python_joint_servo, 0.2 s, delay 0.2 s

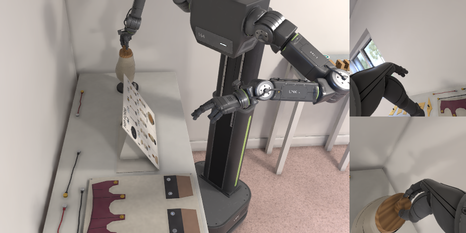R joints 39 115 -107 114 31 -48 150, 98 -625 275, 1 0 -100, -26 -96 0, 26, tips 12 20 105, 21 58 106, 5 58 105, -8 36 47, -18 35 43. L joints -20 66 10 133 38 -27 41, 471 261 463, 50 -35 -79, -81 14 -57, 81, tips 13 10 103, 20 -89 104, 5 -89 105, -8 -33 56, -18 -33 50. Torso joints 925. Base. Camera 1168 784 1124, -58 -54 -60, -70 71 4
right.servo_j([0.685, 2.007, -1.876, 1.992, 0.536, -0.836, 2.613])
right.gripper.move(0.026)
right.move_thumb(0.012, 0.020, 0.105)
right.move_index(0.021, 0.058, 0.106)
right.move_middle(0.005, 0.058, 0.105)
right.move_ring(-0.008, 0.036, 0.047)
right.move_little(-0.018, 0.035, 0.043)
left.servo_j([-0.354, 1.143, 0.180, 2.323, 0.665, -0.473, 0.718])
left.gripper.move(0.081)
left.move_thumb(0.013, 0.010, 0.103)
left.move_index(0.020, -0.089, 0.104)
left.move_middle(0.005, -0.089, 0.105)
left.move_ring(-0.008, -0.033, 0.056)
left.move_little(-0.018, -0.033, 0.050)
torso.move(0.925)
base.move(0.000, 0.000, 0.000)

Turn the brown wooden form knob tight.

right.servo_j([0.760, 1.871, -1.731, 1.736, 1.361, -1.193, 2.806])
right.gripper.move(0.011)
right.move_thumb(0.016, 0.043, 0.097)
right.move_index(0.019, 0.046, 0.103)
right.move_middle(0.005, 0.048, 0.101)
right.move_ring(-0.008, 0.035, 0.048)
left.servo_j([-0.355, 1.144, 0.180, 2.323, 0.665, -0.473, 0.718])
left.move_thumb(0.013, 0.010, 0.104)
left.move_ring(-0.009, -0.033, 0.055)
left.move_little(-0.017, -0.033, 0.050)
